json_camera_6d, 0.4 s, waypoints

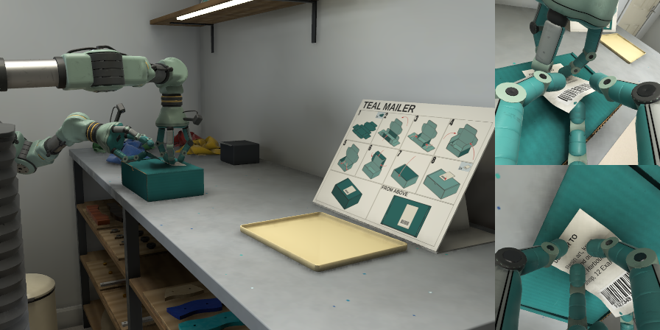R -213 -19 1457, 0 98 18, -88 9 -48, 23, tips 0 -20 147, 17 9 146, -17 10 146. L -292 -54 1444, 92 25 -31, -9 -64 -76, 30, tips 0 23 147, 19 -11 147, -20 -11 147. Base. Camera 330, 0 -98 -18
{"right": {"position": [-0.213, -0.019, 1.457], "rotation": [0.484, 0.153, -0.862, -0.875, 0.088, -0.476], "gripper": 0.023, "thumb": [0.000, -0.020, 0.147], "index": [0.017, 0.009, 0.146], "middle": [-0.017, 0.010, 0.146]}, "left": {"position": [-0.292, -0.054, 1.444], "rotation": [0.387, -0.725, 0.570, -0.086, -0.644, -0.760], "gripper": 0.030, "thumb": [0.000, 0.023, 0.147], "index": [0.019, -0.011, 0.147], "middle": [-0.020, -0.011, 0.147]}, "base": [0.000, 0.000, 0.000]}

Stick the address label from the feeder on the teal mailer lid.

{"right": {"position": [-0.213, -0.006, 1.460], "rotation": [0.484, 0.151, -0.862, -0.875, 0.094, -0.475], "gripper": 0.024, "thumb": [0.000, -0.020, 0.146], "index": [0.017, 0.010, 0.146], "middle": [-0.018, 0.010, 0.146]}, "left": {"position": [-0.293, -0.055, 1.444], "rotation": [0.387, -0.725, 0.570, -0.086, -0.644, -0.760], "gripper": 0.029, "thumb": [0.000, 0.023, 0.146], "index": [0.020, -0.011, 0.147], "middle": [-0.020, -0.012, 0.147]}, "base": [0.001, 0.000, 0.001]}
